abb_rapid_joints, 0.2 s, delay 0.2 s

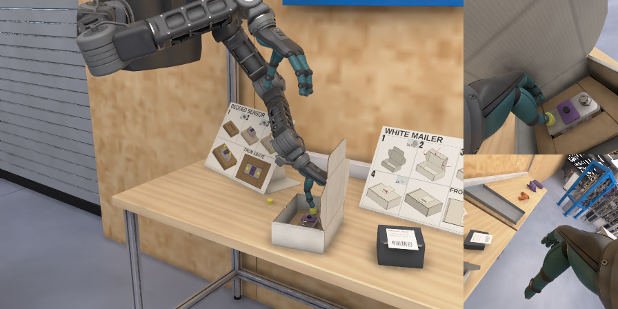R joints 79 37 -66 95 -127 85 -129, 638 -150 526, 0 0 -100, 100 0 0, 96, tips 15 -12 123, 21 106 124, 4 106 125, -13 107 122. L joints 23 30 -60 84 -6 -59 81, 529 186 82, 7 2 -100, -96 -29 -7, 31, tips 13 -23 125, 21 -69 126, 4 -68 126, -13 -69 122. Torso joints 607. Base. Camera 1344 -1138 758, -63 71 -31, 75 66 -2
T_ROB_R: MoveAbsJ [78.8,37.1,-66.1,94.6,-127.4,84.7,-128.8], vmax, fine, tool0;
T_ROB_R: g_MoveTo 96.0;
T_ROB_R: Set_thumb [14.9,-12.0,123.1];
T_ROB_R: Set_index [21.1,105.6,124.2];
T_ROB_R: Set_middle [3.9,106.3,125.3];
T_ROB_R: Set_ring [-12.6,106.7,121.6];
T_ROB_L: MoveAbsJ [23.0,30.4,-60.0,83.6,-6.0,-59.1,80.9], vmax, fine, tool0;
T_ROB_L: g_MoveTo 30.7;
T_ROB_L: Set_thumb [13.2,-22.8,124.6];
T_ROB_L: Set_index [20.9,-68.8,125.7];
T_ROB_L: Set_middle [3.8,-68.2,125.5];
T_ROB_L: Set_ring [-12.8,-68.5,121.6];
Set_torso [606.7];
Set_base [0.0,0.0,0.0];

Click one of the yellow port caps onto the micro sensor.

T_ROB_R: MoveAbsJ [78.9,37.0,-66.0,94.6,-127.3,84.8,-128.9], vmax, fine, tool0;
T_ROB_L: MoveAbsJ [22.2,31.5,-59.8,86.4,-6.8,-61.0,81.1], vmax, fine, tool0;
T_ROB_L: g_MoveTo 27.2;
T_ROB_L: Set_thumb [16.9,-25.3,124.7];
T_ROB_L: Set_index [20.9,-71.3,125.7];
T_ROB_L: Set_middle [3.7,-71.2,125.6];
T_ROB_L: Set_ring [-12.8,-71.6,121.6];
Set_torso [605.8];
Set_base [0.1,0.0,0.0];
